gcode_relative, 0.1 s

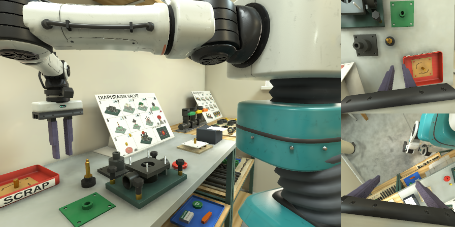R 322 -280 1149, 0 0 -100, 0 100 0, 128. L 388 570 908, 0 0 -100, -61 79 0, 28. Base. Camera -265 425 1113, 94 -32 -13, -32 -95 0

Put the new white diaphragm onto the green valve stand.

T2 G91 G1 X6.5 Y-23.2 Z1.4
